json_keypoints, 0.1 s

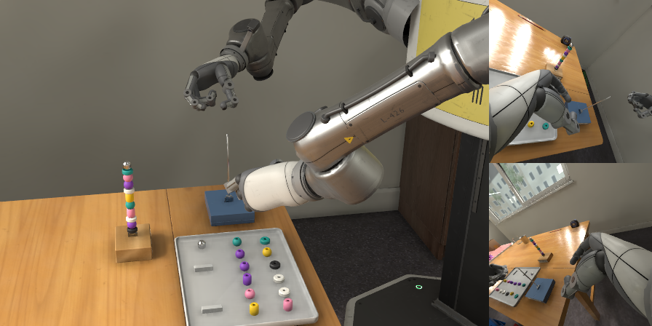R 471 -322 139, 33 78 -53, 92 -39 0, 15, tips 16 29 122, 18 73 123, 7 47 80, -11 44 71. L 561 -30 122, -43 -80 -41, -90 36 25, 13, tips 16 -30 122, 18 -72 124, 7 -46 80, -11 -43 71. Base. Camera 1131 807 617, -50 -76 -42, -84 55 0
{"right": {"points": [432.3, -416.0, 203.1, 455.1, -315.3, 139.5, 487.6, -328.9, 139.4], "thumb": [16.1, 28.6, 121.9], "index": [17.9, 72.9, 123.1], "middle": [6.6, 47.1, 80.2], "ring": [-10.9, 43.5, 71.1]}, "left": {"points": [612.8, 66.8, 171.0, 546.1, -23.7, 126.0, 575.4, -35.4, 117.9], "thumb": [16.3, -30.3, 122.3], "index": [17.6, -71.7, 124.2], "middle": [7.1, -46.5, 79.6], "ring": [-11.0, -43.3, 71.5]}, "base": [0.0, 0.0, 0.000]}

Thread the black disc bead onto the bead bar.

{"right": {"points": [432.3, -415.6, 203.4, 455.1, -314.9, 139.7, 487.7, -328.5, 139.6], "thumb": [15.9, 28.4, 121.9], "index": [17.8, 73.0, 123.1], "middle": [6.6, 47.2, 80.3], "ring": [-10.9, 43.5, 71.2]}, "left": {"points": [601.8, 85.9, 173.3, 546.1, -4.8, 115.6, 576.4, -12.1, 106.9], "index": [17.4, -71.4, 124.2], "middle": [7.1, -46.9, 79.5], "ring": [-11.0, -43.0, 70.8]}}
